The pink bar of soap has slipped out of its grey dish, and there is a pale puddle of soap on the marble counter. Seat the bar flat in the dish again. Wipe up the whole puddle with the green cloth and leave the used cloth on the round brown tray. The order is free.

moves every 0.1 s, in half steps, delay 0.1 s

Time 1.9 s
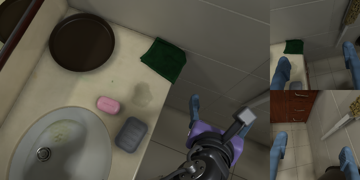C573 R654681243453566558571488570100e730697177 L549631280540563567590487459100e470651225

hold
R500506500 L500506500e500506500
R500518500e500518500 L500518500e500518500
R500534500e500534498 L500534500e501538504
R500546500e499544496 L500548500e506558515
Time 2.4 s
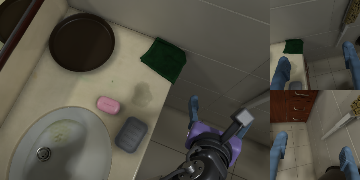C573 R654684243453566559571488570100e730699177 L549634280540563567590487459100e470653226

R500550500e501546494 L500552500e508566519
R500546500e501542496 L498546500e505554511
R500542500e500540500 L500540500e500542502
R500534500e499538504 L500534500e495524487
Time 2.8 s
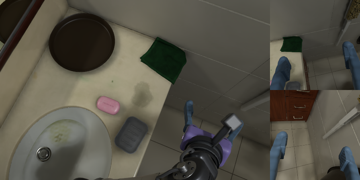C573 R654695243453566558571488570100e730709176 L549645280540563567590486459100e472666229

R500522500e500528510 L500522500e487502470
Le491494479
hold
hold
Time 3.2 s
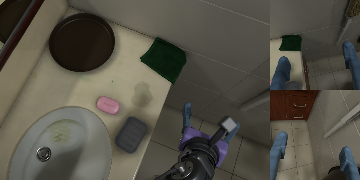C573 R654699243453566559571488570100e730715178 L549649280540563567590487459100e470668225

hold
hold
hold
L499502504500498500500
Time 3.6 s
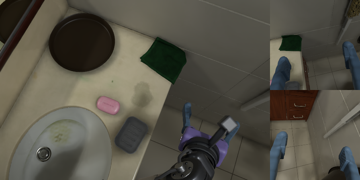C573 R654699243453566559571488570100e730715177 L549649280540563567590486459100e470669225

L497504515500494498500
L496506526499492496500
L494508536497488495500
L492510545496484493500
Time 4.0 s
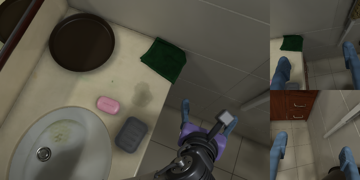C573 R654699243453566558571488570100e730715177 L548650284538563568592484463100e470668225

L490514554498482492500
L486518563501480494500e502488500
L483524570501478494500e502486500
L480528576501476496500e505478503
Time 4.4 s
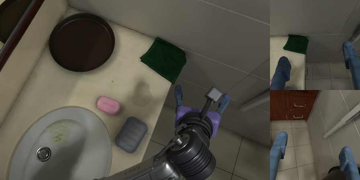C573 R654699243453566559571488570100e730715177 L544654298530562573595478479100e470663223

L477532581503474497500
L475538581506476499500
L474544582506478501500e509480510
L474552582507480503500e512480516
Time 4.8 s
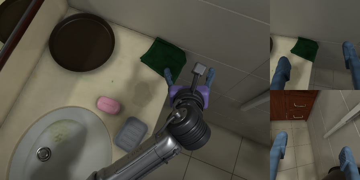C573 R654699243453566559571488570100e730715177 L540661314518560578597478494100e471658224

L477556579507484505500e514476517
L480560574510488506500e517476521
L483564568510490508500e517478523
L486568563509494510500e521482528
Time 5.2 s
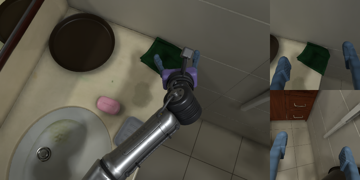C573 R654699243453566559571488570100e730715178 L534674331507556583598482504100e474652228

L492572555507500511500
L497574548505504511500
L501576541502506510500
L505576532502508510500
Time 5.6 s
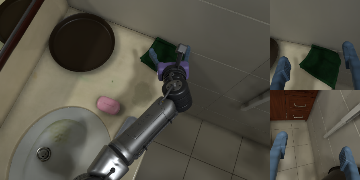C573 R654699243453566559571488570100e730715177 L532690343502553585599490504100e479648235

L508574525500510508500
L510570518498512509500
L509566512497512507500e520502526
L510558506497510505500e519500522
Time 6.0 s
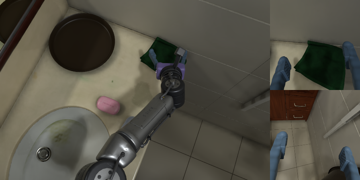C573 R654699243453566559571488570100e730715177 L534706348505554584600497496100e485648242

L507548503497508505500
L506538501497508505500
L504526501498506502500
L502514502
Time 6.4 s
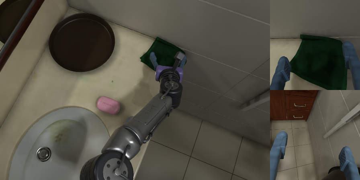C573 R654699243453566559571488570100e730715177 L536716349509556582599500490100e488649246

L502506500
hold
hold
L498502502498500500481
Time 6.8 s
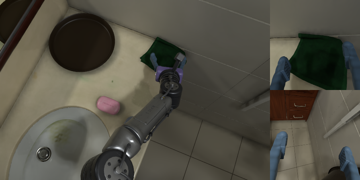C573 R654699243453566559571488570100e730715178 L536718349509556582599500489100e488650247

L501518512
L503538522500500500461
L502554528
L502556528500500500481
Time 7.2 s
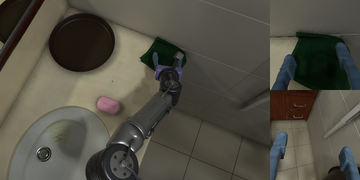C573 R654699243453566559571488570100e730715178 L536723352509557582599500489065e491651250

L502546516
L501530506502500500488
L500514498
L497510497498500500490
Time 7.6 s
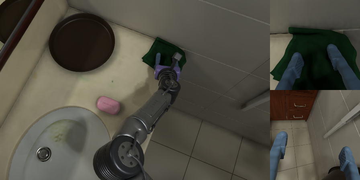C573 R654699243453566559571488570100e730715178 L537731356509556582599500489048e494657255

L497510497498500500490
L497510497498500500490
L497510495498500500490
L499508494498500500490
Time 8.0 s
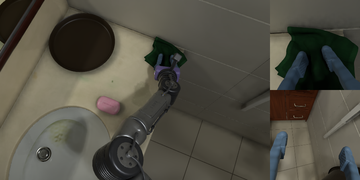C573 R654699243453566559571488570100e730715177 L537731355509556582599500489028e494657254

L499508494498500500490
L499508496498500500491
L497508497498500500491
L497506497498500500495
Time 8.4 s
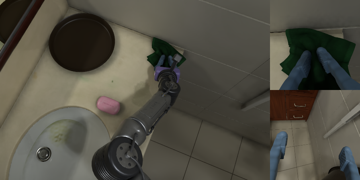C573 R654699243453566559571488570100e730715177 L537731354509556582599500489008e493657254

L499506494
hold
hold
hold
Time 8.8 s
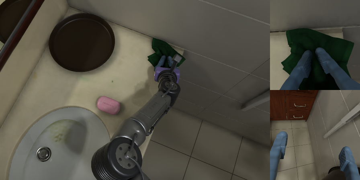C573 R654699243453566559571488570100e730715177 L537731354509556582599500489005e493657254

L497480497498500500490
L497450495
L495422489
L492412475
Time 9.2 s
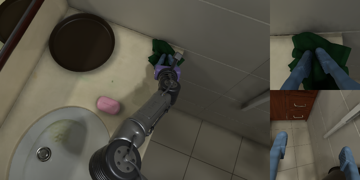C573 R654699244453566558571488570100e730715178 L536724353509557582599500489005e492653252

L481426451
L469450427498498500500
L466476413496496501500e444494425
L467494411e461480429
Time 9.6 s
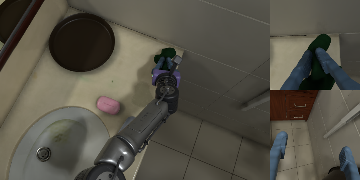C573 R654699243453566558571488570100e730715177 L531710340509557582599500489005e484645240

L467504409496498501500e471470429
L463510408e477470427
L465538428498496500500
L470568458
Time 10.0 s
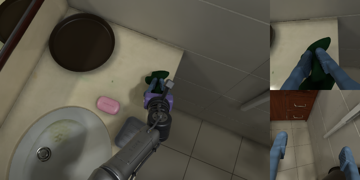C573 R654699243453566559571488570100e730715177 L524711321508558581600500490005e477640223

L478580483498498500500
L485574495498500500500
L489558498
L492540500
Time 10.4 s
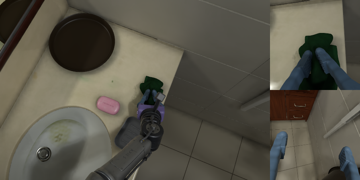C573 R654699243453566558571488570100e730715177 L520727317507560580600500491005e472650222

L494520501
hold
L498510500
hold
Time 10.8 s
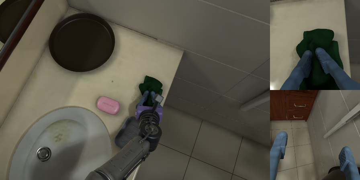C573 R654699243453566559571488570100e730715177 L520730317507559580600500491005e472654222

hold
hold
hold
hold
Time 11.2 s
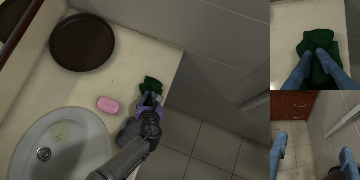C573 R654699243453566559571488570100e730715177 L520730317507559580600500491005e472654222

hold
hold
hold
hold
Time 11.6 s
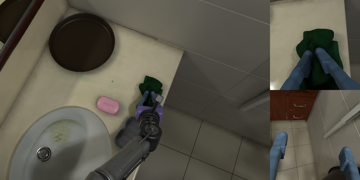C573 R654699243453566559571488570100e730715177 L520730317507559580600500491005e472654222

hold
hold
L498510492
L501508487
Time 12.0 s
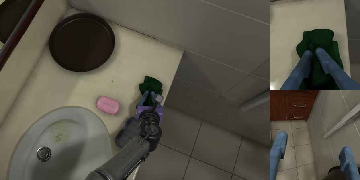C573 R654699243453566559571488570100e730715177 L520730317507559580600500491005e472654222

L507508494
L510510506
L506508515
L496506517
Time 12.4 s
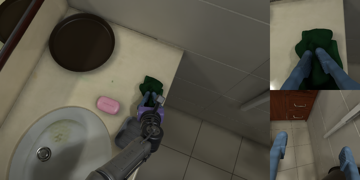C573 R654699243453566559571488570100e730715177 L521730317507559580600500491005e472654223

L489490513
L484468504
L487434497
L486408493e521412465
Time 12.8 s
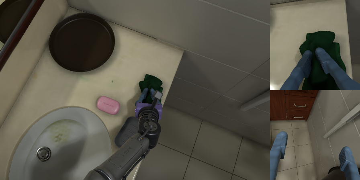C573 R654699244453566558571488570100e730715177 L518726319507560580600500491005e472651222

L458420497
L429452504
L428506506
L446550506
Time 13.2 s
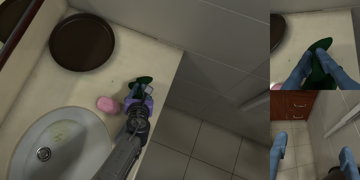C573 R654699243453566559571488570100e730715177 L508711318507559580600500491005e477634214

L476578503
L502580502
L512564499
L508542498
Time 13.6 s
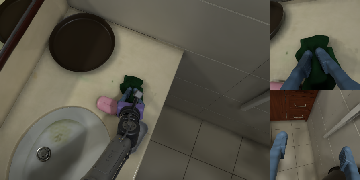C573 R654699243453566558571488570100e730715177 L504727319507560580600500491005e471647215

L501522494
L495512489
L502512489
L510510491
